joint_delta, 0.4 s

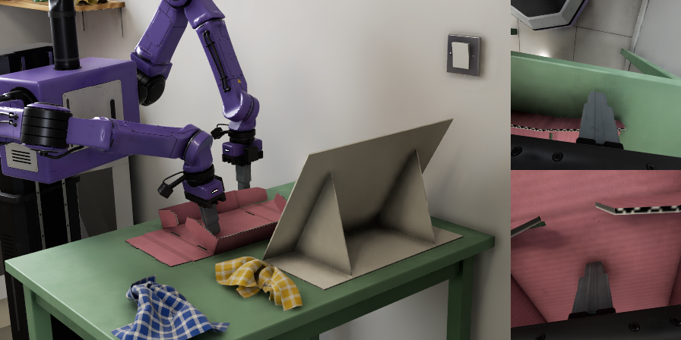R joints 99 25 71 100 -64 -73 22, 474 -4 17, 7 19 -98, -95 32 0, 0. L joints 155 5 3 128 -4 -31 1, 394 238 34, 0 0 -100, 31 95 0, 0. Torso joints 662. Base. Camera 1570 -1428 685, -54 79 -28, 83 56 -3

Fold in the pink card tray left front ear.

R485496496489486513491500 L458496515424518457513500 T499 B500500500
